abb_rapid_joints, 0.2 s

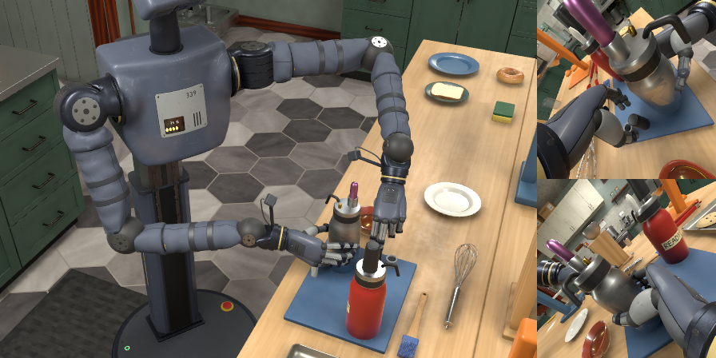R joints 18 -2 -54 88 4 -18 92, 476 251 103, 0 98 -18, 100 1 1, 72, tips 15 6 125, 20 96 127, 4 91 125, -13 90 122, -28 92 108. L joints 96 76 -116 104 102 -35 -25, 513 335 96, 0 0 -100, -73 69 0, 50, tips 15 -14 125, 24 -79 125, 7 -79 126, -10 -41 66, -21 -39 60. Torso joints 807. Base. Camera 1365 -476 1106, -70 41 -59, 50 87 1
T_ROB_R: MoveAbsJ [18.3,-2.0,-54.5,88.1,4.2,-17.9,92.4], vmax, fine, tool0;
T_ROB_R: g_MoveTo 72.3;
T_ROB_R: Set_thumb [14.6,6.1,124.9];
T_ROB_R: Set_index [20.1,95.6,127.1];
T_ROB_R: Set_middle [3.7,91.1,125.2];
T_ROB_R: Set_ring [-12.7,90.4,121.9];
T_ROB_R: Set_little [-27.6,92.4,108.1];
T_ROB_L: MoveAbsJ [96.5,75.6,-116.1,104.1,102.1,-34.7,-24.8], vmax, fine, tool0;
T_ROB_L: g_MoveTo 49.9;
T_ROB_L: Set_thumb [14.7,-14.5,124.5];
T_ROB_L: Set_index [23.8,-79.3,125.2];
T_ROB_L: Set_middle [6.7,-79.5,125.5];
T_ROB_L: Set_ring [-9.9,-40.6,65.6];
T_ROB_L: Set_little [-21.0,-39.3,59.6];
Set_torso [807.1];
Set_base [0.0,0.0,0.0];

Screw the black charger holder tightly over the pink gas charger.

T_ROB_R: MoveAbsJ [18.3,-2.0,-54.5,88.1,4.2,-18.0,92.4], vmax, fine, tool0;
T_ROB_R: g_MoveTo 57.2;
T_ROB_R: Set_thumb [16.6,42.3,119.0];
T_ROB_R: Set_index [19.8,86.1,128.1];
T_ROB_R: Set_middle [4.4,76.8,123.3];
T_ROB_R: Set_ring [-12.2,84.7,121.9];
T_ROB_R: Set_little [-27.6,92.5,108.3];
T_ROB_L: MoveAbsJ [96.1,75.5,-116.2,104.0,102.1,-34.3,-24.9], vmax, fine, tool0;
T_ROB_L: g_MoveTo 48.2;
T_ROB_L: Set_thumb [14.7,-17.9,124.5];
T_ROB_L: Set_index [23.8,-76.9,125.2];
T_ROB_L: Set_middle [6.7,-77.0,125.5];
T_ROB_L: Set_ring [-9.9,-40.6,65.3];
T_ROB_L: Set_little [-20.7,-39.3,59.7];
Set_base [-0.1,0.0,0.0];
